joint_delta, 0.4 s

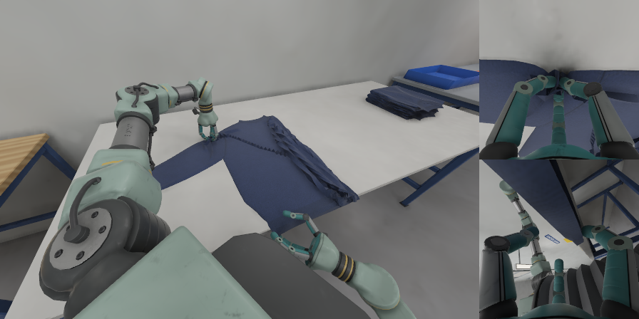R joints 25 30 -56 116 -81 41 -18, 319 97 20, -10 100 0, -86 -8 -50, 74, tips 0 -44 146, 41 24 147, -38 22 147. L joints 101 64 -114 59 -107 96 -6, 497 597 16, 1 0 -100, 86 51 0, 6, tips 0 8 146, 11 -7 146, -10 -7 146. Torso joints 267. Base. Head 41 43. Camera 87 55 487, 55 47 -68, 65 -76 0

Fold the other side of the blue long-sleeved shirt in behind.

R499503502502503502498489t500509500i499500500m507497500 L496500500498501497500494t500488493i484510490m515510490 B500500500
